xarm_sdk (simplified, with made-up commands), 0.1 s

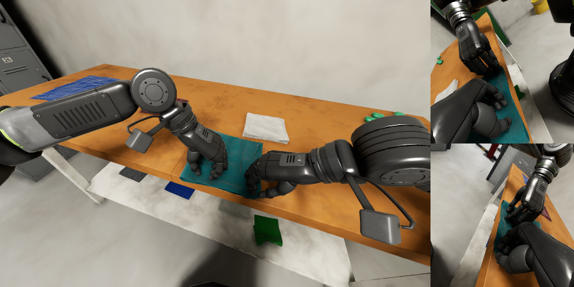R 351 -163 897, 4 6 -100, 59 81 7, 4, tips 17 45 122, 21 64 125, 4 64 125, -12 65 121, -28 67 109. L 423 -40 898, 2 7 -100, 31 95 8, 20, tips 15 -29 124, 21 -64 125, 4 -64 125, -13 -65 121, -27 -67 109. Head -10 30. Camera 204 -16 1212, 71 -15 -69, -16 -99 4
right.set_servo_cartesian([350.8, -163.0, 896.5, 175.9, 0.0, 143.9])
right.set_gripper_position(39)
right.move_thumb(16.6, 44.9, 122.3)
right.move_index(21.1, 64.5, 125.1)
right.move_middle(3.9, 64.1, 125.5)
right.move_ring(-12.3, 65.3, 121.3)
right.move_little(-28.0, 67.1, 109.3)
left.set_servo_cartesian([423.2, -40.2, 898.0, 175.7, -0.1, 161.9])
left.set_gripper_position(178)
left.move_thumb(15.0, -29.2, 124.3)
left.move_index(21.0, -64.3, 125.4)
left.move_middle(4.3, -64.4, 125.3)
left.move_ring(-12.8, -65.1, 121.4)
left.move_little(-27.3, -66.8, 108.9)
head.move(-9.8, 29.7)

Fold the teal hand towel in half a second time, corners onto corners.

right.set_servo_cartesian([351.1, -163.4, 895.6, 176.0, 0.1, 143.9])
right.set_gripper_position(30)
right.move_thumb(16.7, 44.8, 122.3)
right.move_index(21.1, 63.1, 124.8)
right.move_middle(3.8, 64.3, 125.7)
right.move_ring(-12.3, 65.2, 121.3)
right.move_little(-27.9, 66.9, 109.3)
left.set_servo_cartesian([424.2, -40.4, 904.9, 176.6, 0.0, 161.9])
left.set_gripper_position(193)
left.move_thumb(14.9, -29.0, 124.4)
left.move_index(21.1, -67.4, 126.3)
left.move_middle(3.3, -64.4, 125.3)
left.move_ring(-12.8, -65.2, 121.4)
left.move_little(-27.7, -66.2, 108.7)
head.move(-9.9, 29.8)
